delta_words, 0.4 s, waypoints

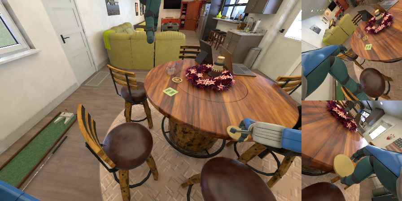R 462 496 351, 14 98 15, 54 -20 82, 69, tips 15 5 124, 21 90 125, 4 89 125. L 3 63 356, 0 100 0, -5 0 -100, 96, tips 16 36 106, 21 -130 107, 4 -131 108. Base. Head 3 39. Camera 530, 0 62 78, 100 0 0

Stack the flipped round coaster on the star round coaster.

R left 4 down 9 near 12 tipaway 14 cw 3 tipright 10 close 12t500506500i500495500m500492500 L away 1t500500500i500500501m500501499 B500500500
